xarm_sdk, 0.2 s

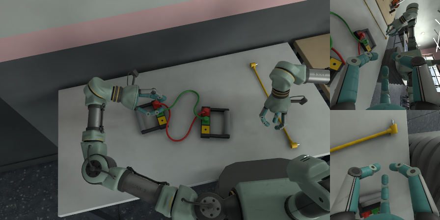R 382 -114 92, -33 -3 -94, -73 63 24, 25, tips 0 -20 147, 18 10 147, -18 10 147. L 454 331 227, -12 -93 -34, 7 -35 93, 35, tips 0 26 147, 22 -13 146, -22 -12 146. Base. Camera -56 301 1044, 50 2 -86, -8 -99 -7
right.set_servo_cartesian([382.4, -113.7, 92.4, 165.5, -13.4, -127.4])
right.set_gripper_position(149)
right.move_thumb(0.0, -20.5, 146.8)
right.move_index(17.8, 9.9, 146.7)
right.move_middle(-17.9, 10.1, 146.6)
left.set_servo_cartesian([453.9, 331.2, 226.6, 110.0, 6.1, -5.1])
left.set_gripper_position(207)
left.move_thumb(0.0, 25.5, 146.7)
left.move_index(21.8, -13.0, 146.4)
left.move_middle(-21.8, -12.3, 146.3)
base.move(0.0, 0.0, 0.0)

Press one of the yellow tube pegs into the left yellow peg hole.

right.set_servo_cartesian([361.5, -180.6, 70.9, 165.4, -20.7, -137.9])
right.set_gripper_position(151)
right.move_thumb(0.0, -20.5, 147.2)
right.move_index(18.1, 10.1, 146.9)
right.move_middle(-17.3, 9.8, 147.1)
left.set_servo_cartesian([432.1, 358.6, 229.7, 107.7, 9.3, -5.0])
left.move_thumb(0.0, 25.6, 146.7)
left.move_index(21.9, -13.1, 146.4)
left.move_middle(-22.0, -12.3, 146.3)
